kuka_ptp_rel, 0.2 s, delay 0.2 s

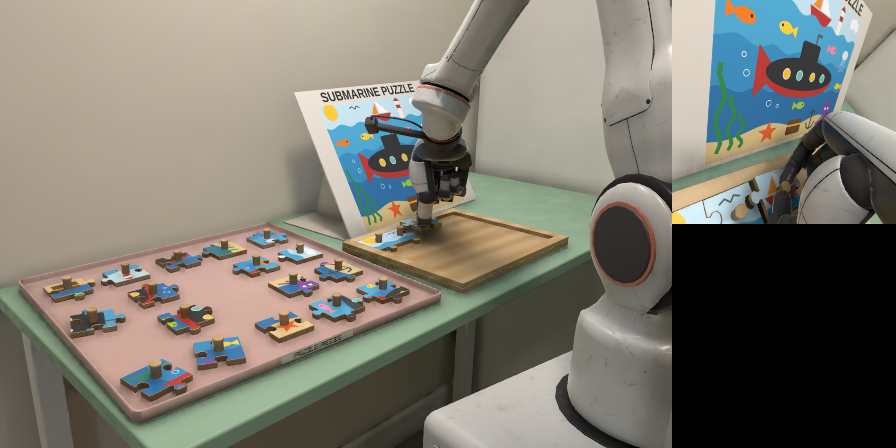R joints 17 16 117 -60 22 68, 628 -209 30, 4 -1 -100, 74 -67 4, 0, tips 25 50 154, 26 79 156, 9 64 89, -14 60 80, -31 59 73. Torso joints 372. Base. Camera -204 538 374, 80 -53 -30, -55 -83 -1

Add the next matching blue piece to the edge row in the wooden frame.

PTP_REL {A1 -0.10, A2 0.18, A3 0.17, A4 -1.33, A5 -0.29, A6 0.82}
GRIP(0.5)
